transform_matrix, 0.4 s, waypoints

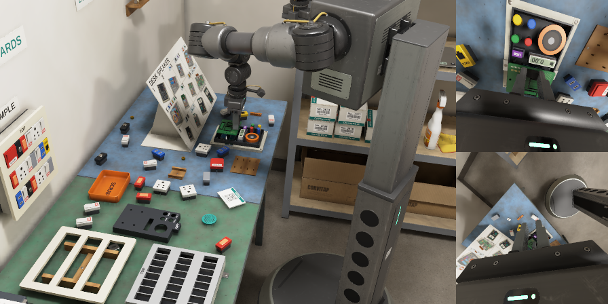R 401 -256 325, 0 0 -100, -100 7 0, 17. L 460 25 66, 0 0 -100, -41 91 0, 23. Base. Camera -475 1345 1045, 49 -66 -56, -80 -60 2
right matrix: -0.071 -0.997 0.001 0.401 -0.997 0.071 -0.001 -0.256 0.001 -0.001 -1.000 0.325; gripper: 0.017
left matrix: -0.912 -0.409 -0.004 0.460 -0.409 0.912 0.003 0.025 0.002 0.004 -1.000 0.066; gripper: 0.023
base: 0.000 0.000 0.000

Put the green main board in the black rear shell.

right matrix: -0.070 -0.998 0.002 0.401 -0.998 0.070 0.000 -0.256 0.000 -0.003 -1.000 0.325
left matrix: -0.912 -0.410 0.001 0.461 -0.410 0.912 0.000 0.026 -0.001 0.000 -1.000 0.061; gripper: 0.000
